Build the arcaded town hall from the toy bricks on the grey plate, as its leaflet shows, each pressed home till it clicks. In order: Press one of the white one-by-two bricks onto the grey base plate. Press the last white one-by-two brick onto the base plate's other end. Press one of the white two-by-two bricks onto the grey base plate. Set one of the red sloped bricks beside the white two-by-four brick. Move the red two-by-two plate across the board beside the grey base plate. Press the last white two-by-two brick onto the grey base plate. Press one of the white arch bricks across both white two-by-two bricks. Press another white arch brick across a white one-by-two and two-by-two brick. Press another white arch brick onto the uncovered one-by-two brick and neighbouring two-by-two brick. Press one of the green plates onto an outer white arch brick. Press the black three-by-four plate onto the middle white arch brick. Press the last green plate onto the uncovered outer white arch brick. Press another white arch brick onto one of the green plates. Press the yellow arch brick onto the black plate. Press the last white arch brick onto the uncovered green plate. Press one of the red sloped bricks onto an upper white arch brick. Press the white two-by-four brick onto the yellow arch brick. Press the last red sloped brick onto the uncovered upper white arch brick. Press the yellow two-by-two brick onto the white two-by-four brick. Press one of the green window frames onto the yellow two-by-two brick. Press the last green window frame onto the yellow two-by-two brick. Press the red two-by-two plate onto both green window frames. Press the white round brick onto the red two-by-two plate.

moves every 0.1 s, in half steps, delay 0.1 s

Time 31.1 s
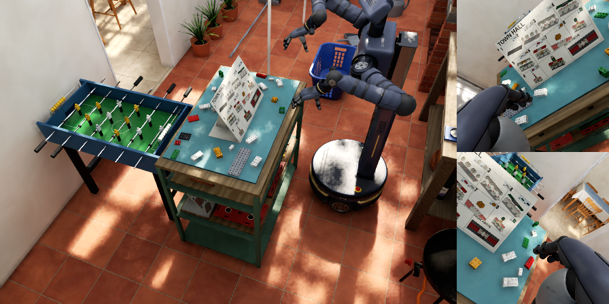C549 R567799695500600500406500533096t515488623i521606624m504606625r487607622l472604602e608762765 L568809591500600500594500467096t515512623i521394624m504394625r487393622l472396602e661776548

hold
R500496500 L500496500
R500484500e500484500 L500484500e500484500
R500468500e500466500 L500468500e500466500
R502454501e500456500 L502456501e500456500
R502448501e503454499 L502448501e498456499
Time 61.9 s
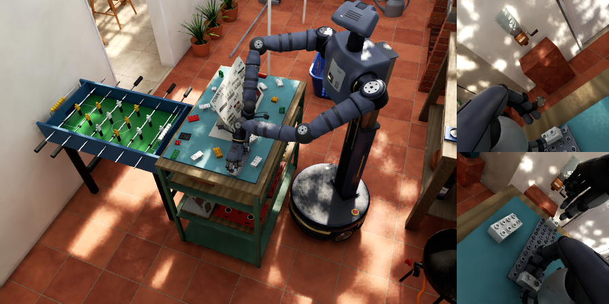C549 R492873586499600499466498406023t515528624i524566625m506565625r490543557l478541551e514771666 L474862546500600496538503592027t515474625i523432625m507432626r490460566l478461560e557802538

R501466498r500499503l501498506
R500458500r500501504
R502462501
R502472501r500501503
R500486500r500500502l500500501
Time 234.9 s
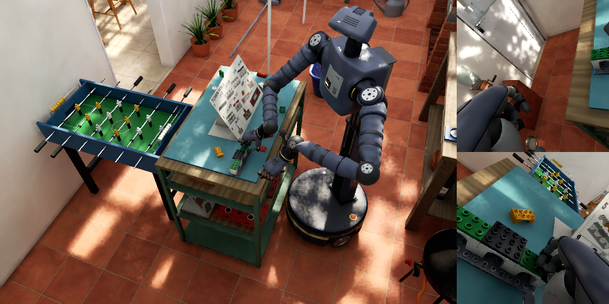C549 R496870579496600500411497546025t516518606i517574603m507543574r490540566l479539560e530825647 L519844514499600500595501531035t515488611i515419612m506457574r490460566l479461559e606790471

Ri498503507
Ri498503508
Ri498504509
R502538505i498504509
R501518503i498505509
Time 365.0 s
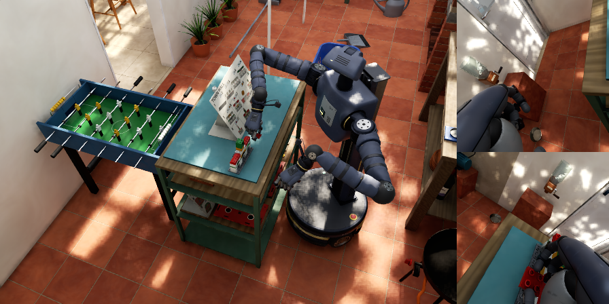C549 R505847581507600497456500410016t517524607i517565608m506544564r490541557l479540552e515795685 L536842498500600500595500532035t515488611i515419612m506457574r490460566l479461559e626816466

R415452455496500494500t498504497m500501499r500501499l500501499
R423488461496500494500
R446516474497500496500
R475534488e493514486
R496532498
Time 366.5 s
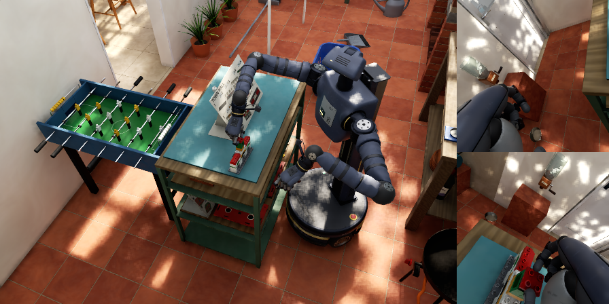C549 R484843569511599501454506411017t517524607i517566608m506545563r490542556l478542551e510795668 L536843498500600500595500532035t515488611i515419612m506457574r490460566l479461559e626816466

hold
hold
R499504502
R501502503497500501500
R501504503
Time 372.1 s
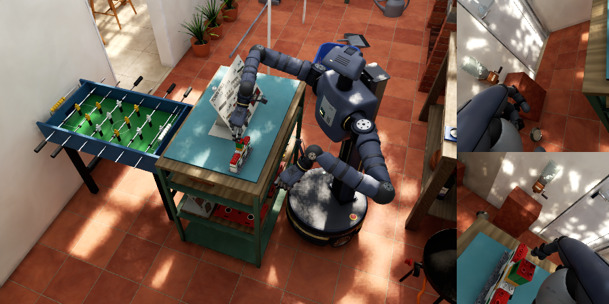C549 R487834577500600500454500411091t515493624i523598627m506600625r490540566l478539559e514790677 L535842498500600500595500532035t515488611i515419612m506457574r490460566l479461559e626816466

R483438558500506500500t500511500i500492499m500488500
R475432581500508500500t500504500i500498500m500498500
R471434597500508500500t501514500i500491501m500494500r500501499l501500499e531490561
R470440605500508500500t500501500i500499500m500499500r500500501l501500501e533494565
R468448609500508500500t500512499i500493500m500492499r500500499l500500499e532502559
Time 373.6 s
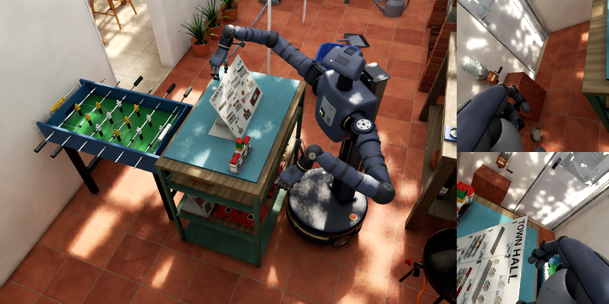C549 R463805659500600499436500423057t515511624i523583626m506583625r490540566l479539560e536795714 L536842498500600500595500532035t515488611i515419612m506457574r490460566l479461559e626816466

R467536615500508500500
R466542612500508500500
R467548611502508501500e506512510
R469556607502508501500e506510507
R470566601502508501500e501514503
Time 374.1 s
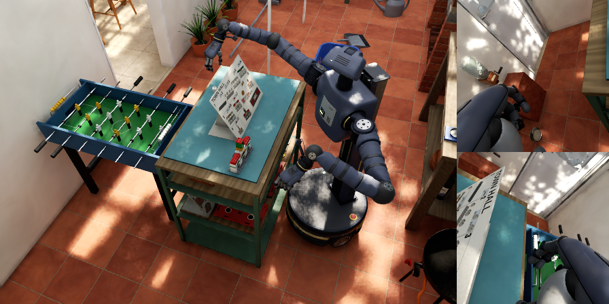C549 R454816691500600500431500428057t515511624i523583626m506583625r490540566l479539560e539801719 L535842498500600500595500532035t515488611i515419612m506457574r490460566l479461559e626816466

R471576593502508501500
R477590576500508500500
R484602557500508500500
R492612531
R498618510
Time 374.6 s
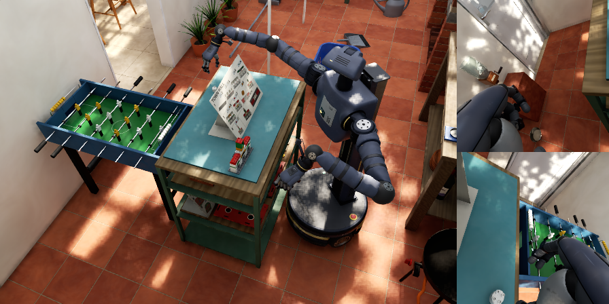C549 R447839713500600500425500433057t515511624i523583626m506583625r490540566l479539560e539807719 L535842498500600500595500532035t515488611i515419612m506457574r490460566l479461559e626817466

R500610500
R500594500e507520503
R500570500e502510501
R501548498
R501524498
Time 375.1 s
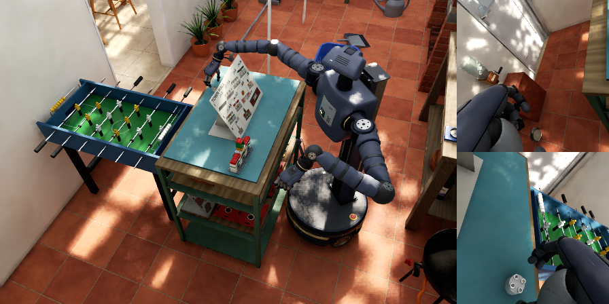C549 R447866715500600500425500434057t515511624i523583626m506583625r490540566l479539560e540814721 L535842498500600500595500532035t515488611i515419612m506457574r490460566l479461559e626816466

R501506498
hold
hold
R501516498t500505500i500496500m500496500
R500532496500498500500t500512500i500488500m500488500
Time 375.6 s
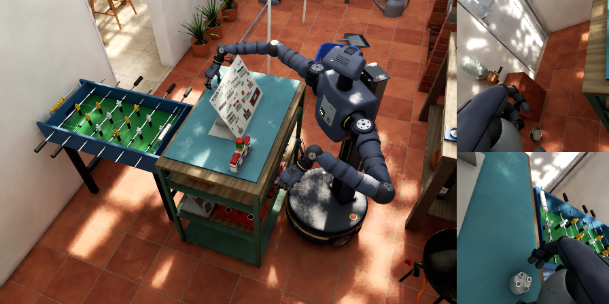C549 R447869715500600500425500434057t515511624i523583626m506583625r490540566l479539560e540815721 L536842498500600500595500532035t515488611i515419612m506457574r490460566l479461559e626816466

R499530497t500512500m500488500
R500520500t500511500i500488500m500488500
Rt500510500i500487500m500488500
Rt500509500i500492500m500490500
Rt500499500i500499500m500500499
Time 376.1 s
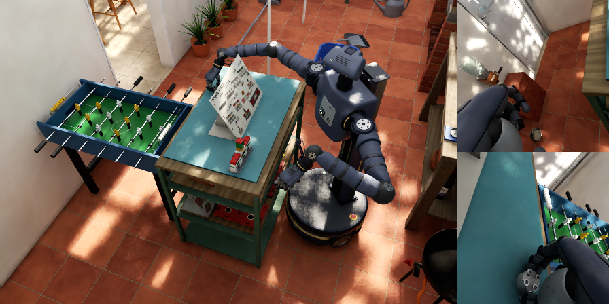C549 R447875714500600500426500433027t515525625i524566626m506566626r490540566l479539560e540816721 L535842498500600500595500532035t515488611i515419612m506457574r490460566l479461559e626816466

R500498500t501507498i499498498m500499498r500500499l500500499
R500484500t501513496i499495498m500497497r500500497l501500497
R500462500t502516496i499493498m500494498
R501434498r500500497
R501410498t501515496i499490498m500492498r500500497l501500498
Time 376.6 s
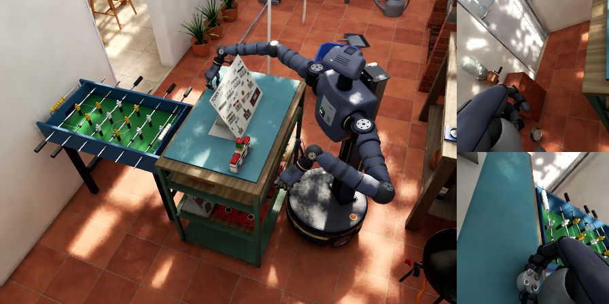C549 R447870714500600500426500433025t515526624i524567626m506567625r490540563l479539557e540815721 L535842498500600500595500532035t515488611i515419612m506457574r490460566l479461559e626816466

R500392500l500500498
R501380498r500500497l500500498
R503378484500496500500r500500497l500500498e490460489
R508382469501494498500
R515392445501494498500t502515496r500501497l500501498
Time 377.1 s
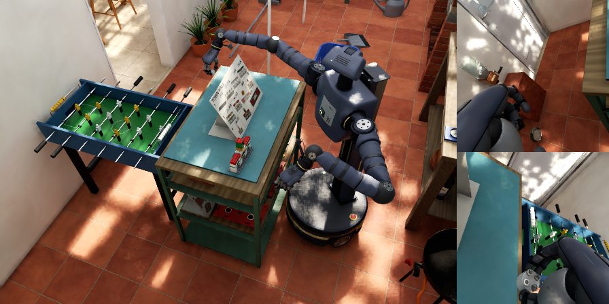C549 R447839712500600500427500432025t515526624i524566626m507566625r490540559l479539554e539808720 L535842498500600500595500532035t515488611i515419612m506457574r490460566l479461559e626816466

R520406421500492500500
R524418407500492500500
R525428401500492500500r499501499l500501499
R528436396500492500500e492474489
R528442389498492499500e489472486
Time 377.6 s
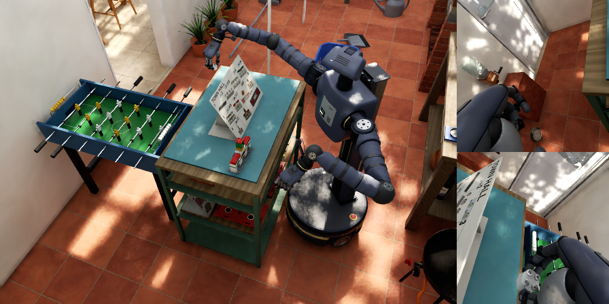C549 R453815689500600500432500427025t515526624i524566626m507566625r490541557l478541552e538801718 L536842498500600500595500532035t515488611i515419612m506457574r490460566l479461559e626816466

R530450386498490499500r500502499l500501499e487474481
R531458384500490500500e484474477
R531466384500492500500
R532474382498492499500
R533482380498492499500
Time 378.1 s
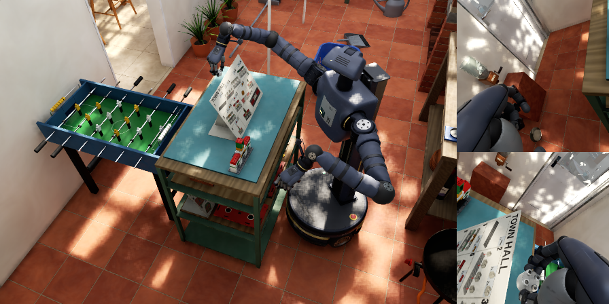C549 R462803657500600501438500422025t515526624i524566626m507566625r490543556l478542551e535794713 L536842498500600500595500532035t515488611i515419612m506457574r490460566l479461559e626817466

R531488380500492500500e477476465
R532496378500492500500e475474459
R532504378498492499500e474478457
R531512380498492499500e472482451
R533520380500492500500e470484446
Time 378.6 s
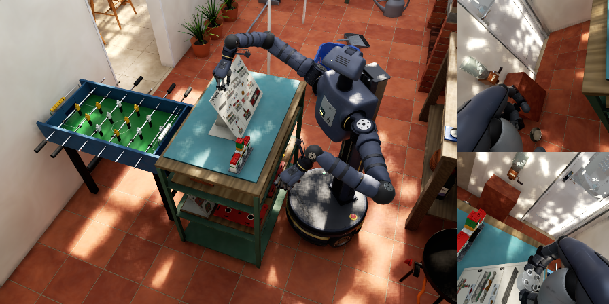C549 R470802623500600500444500417025t515526624i524566626m507566625r490543556l478542551e528787702 L536842498500600500595500532035t515488611i515419612m506457574r490460566l479461559e626816466

R532528382500492500500e471488444
R531534384498490499500e471490440
R530542386498490499500e472496438
R530550390499492502500e473500436
R528562396499492502500e474506434
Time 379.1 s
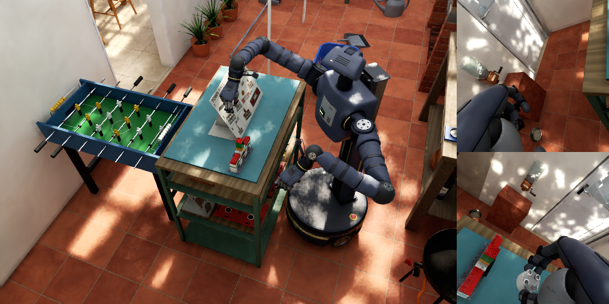C549 R479811591500600501451501413025t515526624i524566626m507566625r490543556l478542551e519784685 L536842498500600500595500532035t515488611i515419612m506457574r490460566l479461559e626816466

R526568404498492499500e475514437
R521574424498494499500e479518450
R514572447499494502500
R508562475
R503546495
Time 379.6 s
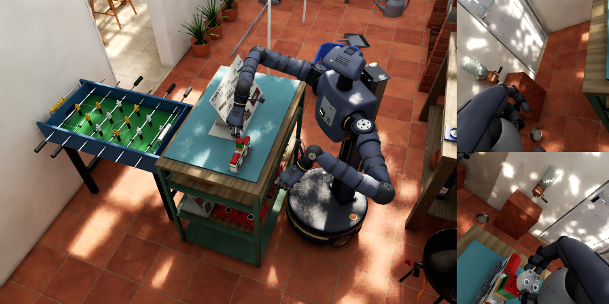C549 R485830570500600501457501410025t515526624i524566626m507566625r490543556l478542551e513787670 L535842498500600500595500532035t515488611i515419612m506457574r490460566l479461559e626816466

R499524502
hold
hold
R499502502497502496500
R496506503
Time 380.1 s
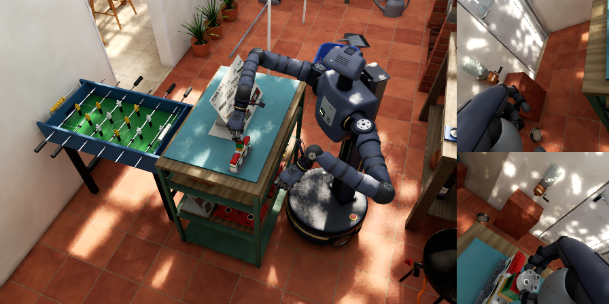C549 R485835570500600500457500410025t515526624i524566626m507566625r490543556l478542551e512790670 L536842498500600500595500532035t515488611i515419612m506457574r490460566l479461559e626816466

R496510503499502497500
R500510500
hold
hold
hold
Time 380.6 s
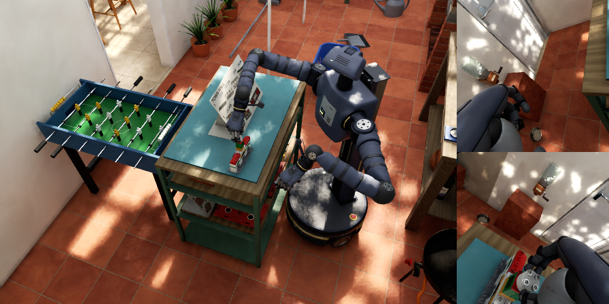C549 R484836570502600499456500410025t515526624i524566626m507566625r490543556l478542551e512792670 L536842498500600500595500532035t515488611i515419612m506457574r490460566l479461559e626816466

hold
Rt503524492i498487496m499489496
R500504500t504531488i497483494m499486494
R500510500t504532488m499485494
R499514502498500499500t504532488i497482494m499485494
R497518501
R496524503
R496526503
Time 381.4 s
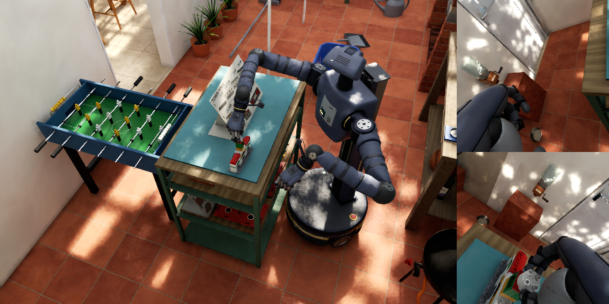C549 R484837570502600498456499410023t515527624i523565626m505565625r490543556l478542551e512793671 L536842498500600500595500532035t515488611i515419612m506457574r490460566l479461559e626816466

R496530503
R495530502
R495530502
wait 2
R497514501t501517495i499491497m500492497
R500502500t500501500i500499500m500499500e502492496
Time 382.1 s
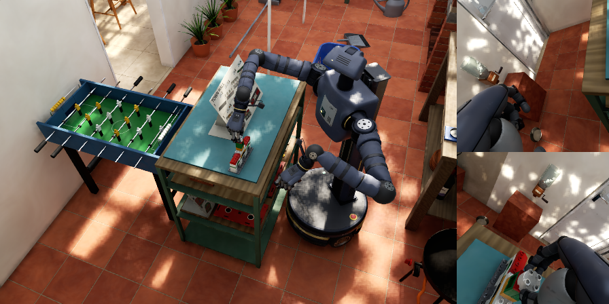C549 R484838570501600497456498410023t515527624i523565626m505565625r490543556l478542551e511793671 L536842498500600500595500532035t515488611i515419612m506457574r490460566l479461559e626816466

R500500500t500498500i500501500m500501500e503490499
Rt500498500i500503500m500503500
R502498501t500497500i500504500m500504500
R500496500t500493500i500509500m500508500r500499502l500499501
R500482500t500486500i500515500m501517500r500497503l501498505
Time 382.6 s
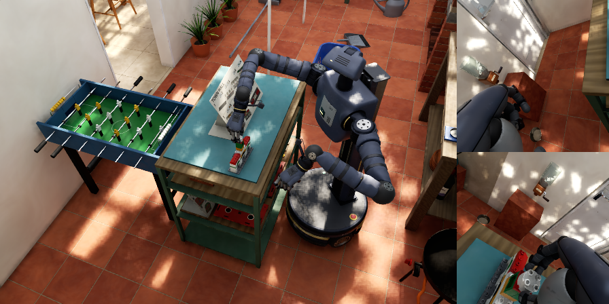C549 R484837570502600498456500410030t515524624i524568626m505568625r490543556l478542551e512792671 L536842498500600500595500532035t515488611i515419612m506457574r490460566l479461559e626816466

R503464504t500480500i500521500m501522500r500498506l500499503
R512446521t500477500i500524499m501525500r500499504l501498506
R523440544t501479499i500520499m500523500
R539452576t500484498m500515500r500500502e527482573
R552476600i500505500r500500502l500500502e538494598
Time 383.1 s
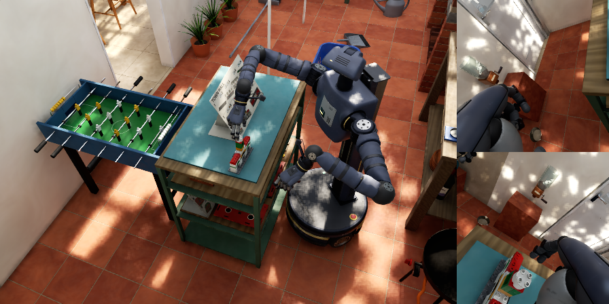C549 R487827574502600498456499410087t515496624i524598625m506599626r490541562l479539557e514788675 L535842498500600500595500532035t515488611i515419612m506457574r490460566l479461559e626816466

R552494600i500504499r500500502e540506597
R545504586r500500502
R534506563r500500502
R524506542r500500502
R512504521
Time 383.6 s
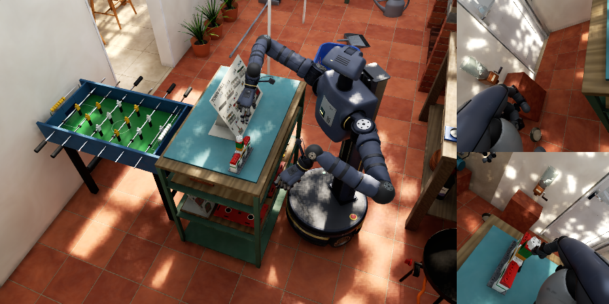C549 R499824598502600498456499410096t515488623i524602625m506606625r490540565l478539559e524790698 L536842498500600500595500532035t515488611i515419612m506457574r490460566l479461559e626816466

hold
R500500500
hold
hold
hold
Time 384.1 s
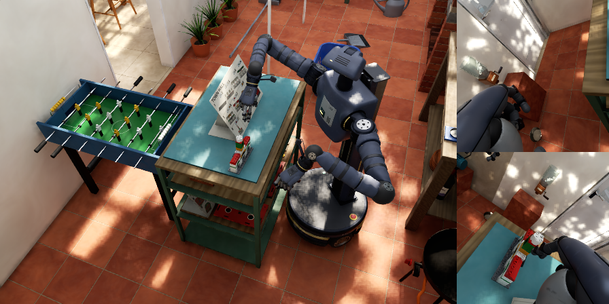C549 R501825601502600498456499410096t515488623i524602625m506606625r490540566l478539559e525791701 L535842498500600500595500532035t515488611i515419612m506457574r490460566l479461559e626816466

hold
hold
hold
hold
hold
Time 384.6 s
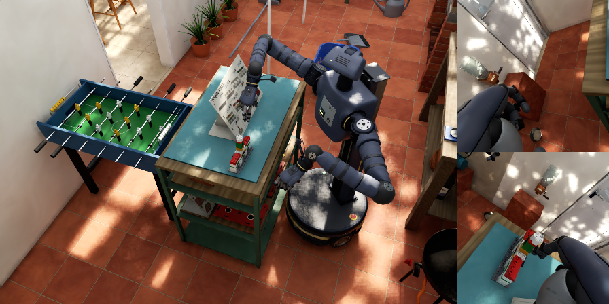C549 R501825601502600498456500410096t515488623i524602625m506606625r490540566l478539559e525791701 L535842498500600500595500532035t515488611i515419612m506457574r490460566l479461559e626816466

hold
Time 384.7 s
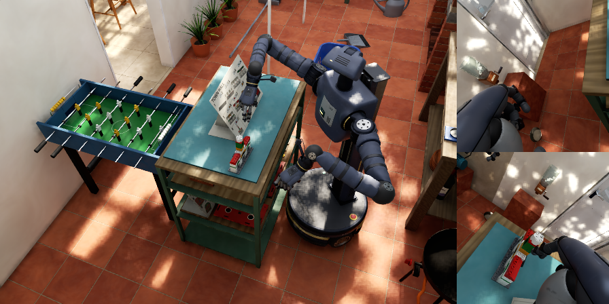C549 R501825601502600498456500410096t515488623i524602625m506606625r490540566l478539559e525791701 L535842498500600500595500532035t515488611i515419612m506457574r490460566l479461559e626816466

hold
hold
hold
hold
hold
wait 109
done
